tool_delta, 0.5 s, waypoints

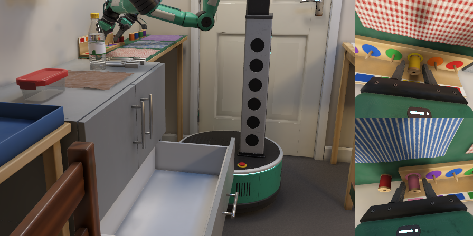R -328 288 2214, -59 81 7, -11 1 -99, 47. L -387 288 1990, -45 89 10, -21 0 -98, 47. Base. Camera 1127, 0 32 95, 100 0 0

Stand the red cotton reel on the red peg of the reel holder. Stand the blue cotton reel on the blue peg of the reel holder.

R494499461 L501495457500500501500 B500500500
